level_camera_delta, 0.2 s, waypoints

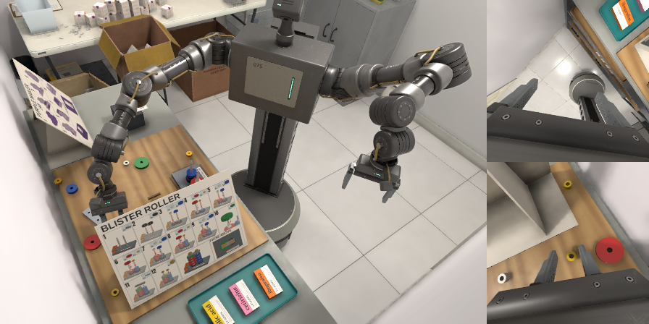R -351 1027 575, 20 82 -54, -94 1 -33, 41. L 422 775 594, 0 100 0, -93 0 37, 110. Base. Camera 1090, 6 75 66, 100 -8 0

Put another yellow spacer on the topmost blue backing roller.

R499504498499501500495 L500500501
